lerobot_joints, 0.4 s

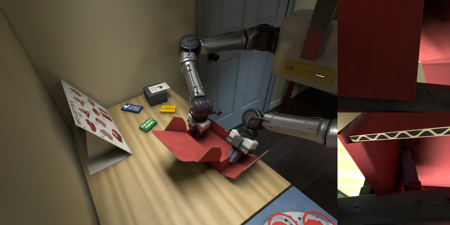R joints 93 38 -114 98 85 -77 66, 531 -235 23, -2 -18 -98, 9 98 -19, 24. L joints 86 14 -107 100 43 -71 94, 562 -21 46, 60 -6 -79, 10 100 0, 3. Torso joints 390. Base. Camera 1030 242 694, -47 -63 -62, -75 65 -10
{"right_j1.pos": 92.7, "right_j2.pos": 38.2, "right_j3.pos": -114.5, "right_j4.pos": 97.6, "right_j5.pos": 84.6, "right_j6.pos": -76.9, "right_j7.pos": 66.0, "right_grip.pos": 25, "left_j1.pos": 85.8, "left_j2.pos": 14.4, "left_j3.pos": -106.9, "left_j4.pos": 99.6, "left_j5.pos": 43.5, "left_j6.pos": -71.2, "left_j7.pos": 93.8, "left_grip.pos": 3, "t1.pos": 390.0, "forward.pos": 0.0, "left.pos": 0.0, "turn_left.pos": 0.0}

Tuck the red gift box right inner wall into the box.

{"right_j1.pos": 91.9, "right_j2.pos": 38.5, "right_j3.pos": -114.9, "right_j4.pos": 98.1, "right_j5.pos": 83.6, "right_j6.pos": -76.0, "right_j7.pos": 66.5, "right_grip.pos": 25, "left_j1.pos": 88.1, "left_j2.pos": 15.7, "left_j3.pos": -105.0, "left_j4.pos": 104.5, "left_j5.pos": 47.4, "left_j6.pos": -74.5, "left_j7.pos": 94.0, "left_grip.pos": 43, "t1.pos": 390.7, "forward.pos": 0.0, "left.pos": 0.0, "turn_left.pos": 0.0}
